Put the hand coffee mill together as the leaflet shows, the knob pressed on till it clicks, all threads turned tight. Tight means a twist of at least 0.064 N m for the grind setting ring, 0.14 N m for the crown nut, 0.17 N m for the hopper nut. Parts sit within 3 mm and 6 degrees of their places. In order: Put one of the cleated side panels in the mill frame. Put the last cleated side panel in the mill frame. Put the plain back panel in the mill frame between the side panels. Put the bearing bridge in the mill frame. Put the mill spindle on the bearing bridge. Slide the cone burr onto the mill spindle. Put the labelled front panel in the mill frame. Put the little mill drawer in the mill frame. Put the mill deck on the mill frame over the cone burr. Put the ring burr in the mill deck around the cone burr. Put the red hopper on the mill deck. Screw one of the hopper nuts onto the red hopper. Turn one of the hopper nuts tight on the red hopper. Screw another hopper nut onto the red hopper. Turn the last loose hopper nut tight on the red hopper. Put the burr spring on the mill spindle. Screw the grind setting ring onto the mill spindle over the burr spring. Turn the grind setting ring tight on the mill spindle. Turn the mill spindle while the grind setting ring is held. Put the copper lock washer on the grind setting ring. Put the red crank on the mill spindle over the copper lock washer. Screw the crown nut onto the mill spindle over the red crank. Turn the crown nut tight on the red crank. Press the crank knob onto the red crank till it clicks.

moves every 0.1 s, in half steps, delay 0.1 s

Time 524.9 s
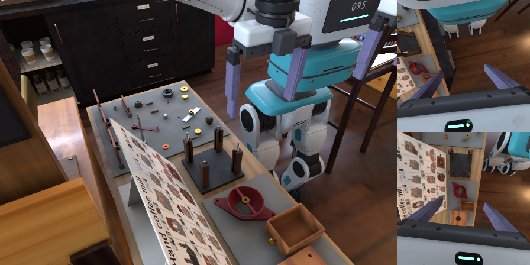C542 R527583364500600500594500535128e475531412 L608585399500600500594500535128e682528420

L500500500 B500500429
B500500426
B500500423
B500500421
B500500419
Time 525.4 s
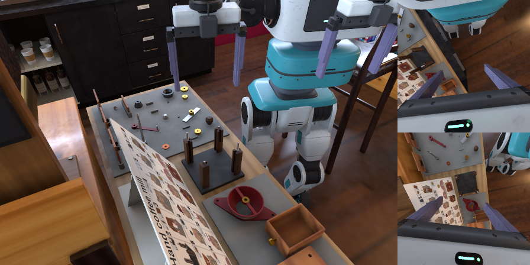C542 R499583387500600500600500507128e462531447 L587585397500600500600500507128e664528398

L498500500 B500500418
B500500419
B500500421
B500500422
B500500425
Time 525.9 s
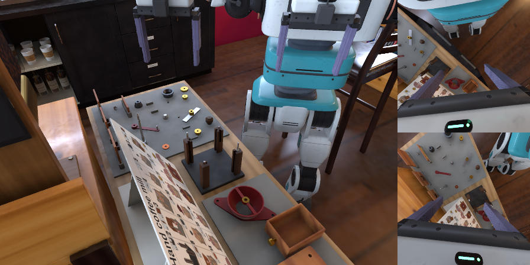C542 R477583420500600500597500476128e461531488 L563585403500600500597500476128e637528379

B500500428
B500500432
L502500499 B500500437
B500500443
B500500448
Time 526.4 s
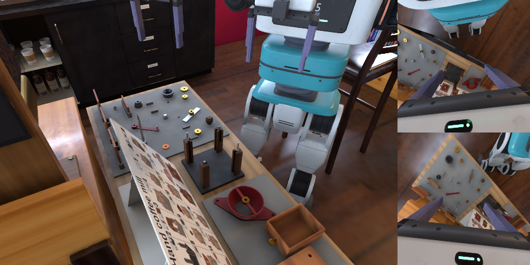C542 R467583452500600500588500452128e469531523 L546585413500600500588500452128e610528371

B500500454
B500500462
B500500469
B500500476
R500500497 B500500484
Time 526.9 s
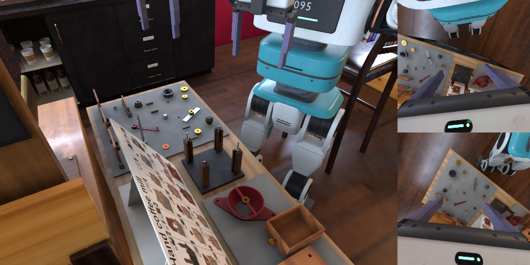C542 R465583472500600500579500439128e479531543 L537585420500600500579500439128e593528369

L501500499 B500500492
hold
hold
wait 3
R499500499
R497502494497498500500
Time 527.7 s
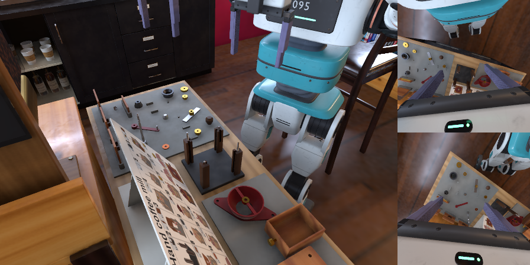C542 R465583474500600500578500437128e482530546 L536585421500600500578500437128e590528369

R492506488493494502500e500506503
R488508484490490505500e502504504
R485508478489488506500e500506506
R480512471486486506500e499508504
R474514466483484509500e499512507
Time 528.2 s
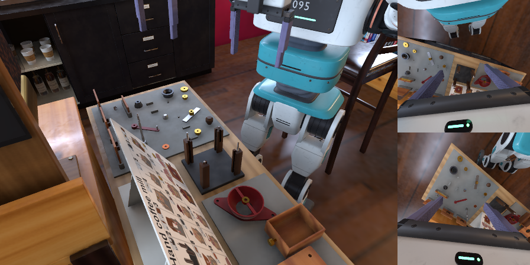C542 R463585470498600494582498443128e482531547 L536585421500600500578500437128e589528369

R471512460481480512500e500512508
R470510456477476514500e500516508
R468508452477474517500e499518510
R464506448476472521500e498520509
R460504442474468525500e499522510
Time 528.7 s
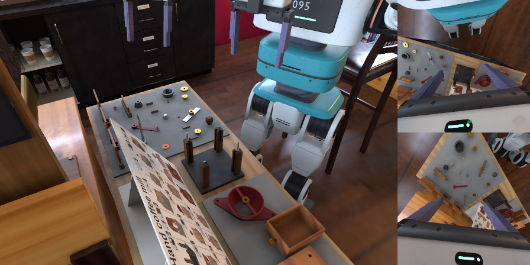C542 R455588459490596474592499461128e481535548 L536585421500600500578500437128e590528369

R462500438472466528500e499522507
R463494434470464533500e499524510
R464486432471462538500e498524509
R467480432472460542500e496526507
R471474431473458548500e496528507
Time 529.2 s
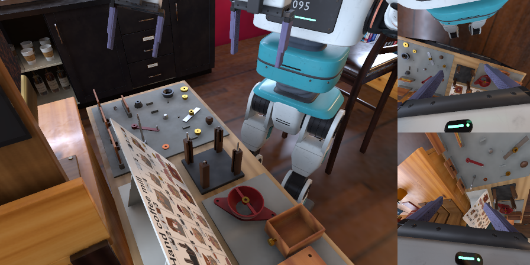C542 R444588442478581445597521492128e481541551 L536585421500600500578500437128e590528369

R477466430470460554500e497526506
R484456431469462558500
R490444434468462562500
R493434439466466567500e494528500
R496424448464470570500e493534499
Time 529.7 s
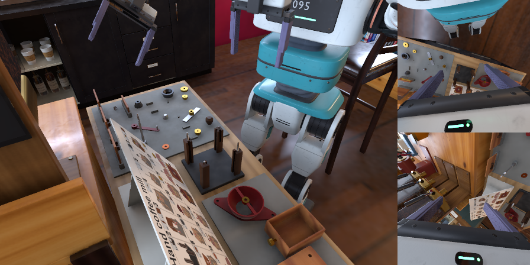C542 R439577423471547417572568514128e479548551 L536585421500600500578500437128e590528369

R499410456461476573500e490534493
R501398466460480571500e487532488
R506398476459482566500e485530487
R506408487463486558500e484526485
R514426494471484550500
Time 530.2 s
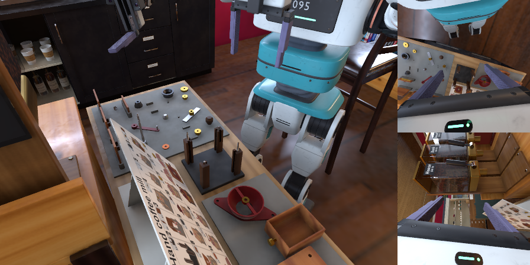C542 R439552412478495403511599492128e476557549 L536585421500600500578500437128e590528369

R518440495478482542500
R524462492486480539500
R531480490493480537500e483512477 Le499500501
R539496487499478537500e483506474
R552510485504474544500e482506473
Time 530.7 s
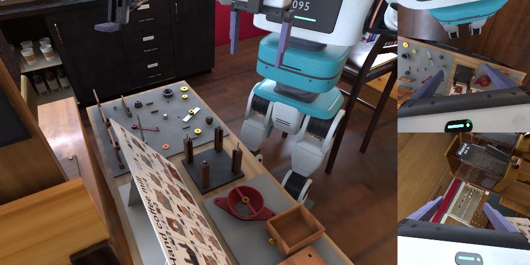C542 R444539410502473404476593473128e472563544 L536585421500600500578500437128e589528369

R556532480512472543500e482504473
R559548483516472545500e482500470
R563562484521470546500e481498467
R566576490524468548500e481492467
R562588497528466552500e481488461
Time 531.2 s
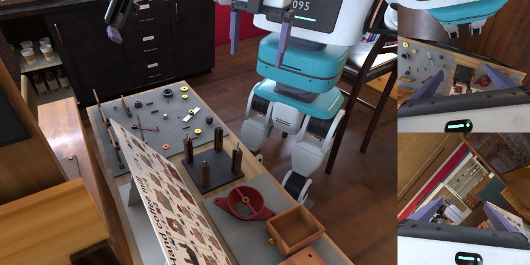C542 R460548405536492407446579472128e467564535 L536585421500600500578500437128e589528369

R554596506530464557500e481486461
R543600515532464556500e484480461 Le499500501
R528598526532464556500e488474462
R510594536535466556500e490472464
R492586544537470555500e493470469
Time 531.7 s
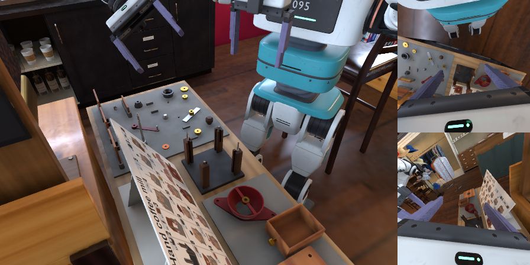C542 R474574408556541428421551467128e463559525 L536585421500600500578500437128e589528369

R477574549536474552500e493472466
R463558553536476549500e496468469
R452544553535480545500e497466470
R444530552535486542500e500468479
R444520552533488538500e500470479
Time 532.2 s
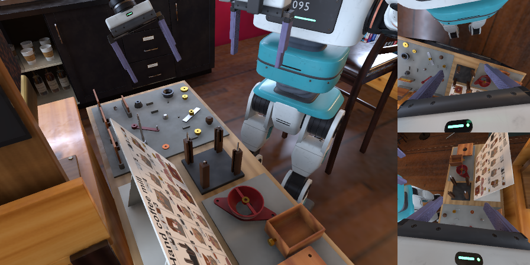C542 R466593422539584462412522459128e462551517 L536585421500600500578500437128e589528369

R444508549531492534500e502472480
R448500545527494530500e502476483
R454494539522496526500e504478490
R461490534520498523500
R467490530516498518500
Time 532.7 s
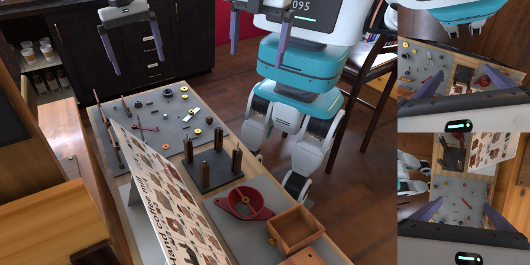C542 R451595435512599489410506456128e463544513 L536585421500600500578500437128e589528369

R474492522512498514500
R481492515509500511500
R490494508506500505500
hold
hold
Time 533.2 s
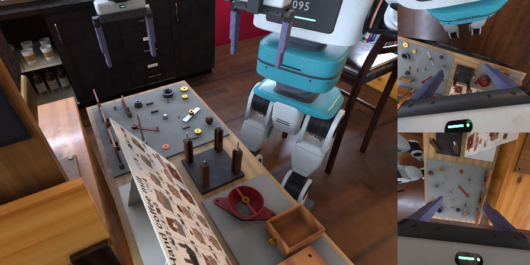C542 R445592440500600500411500455128e463541511 L536585421500600500578500437128e589528369

hold
R495512490499500499460 L502506486500500500485
R488524478496500499460 L506516467
R478540464494500497460 L509528446
R471556452493500496460 L512536430
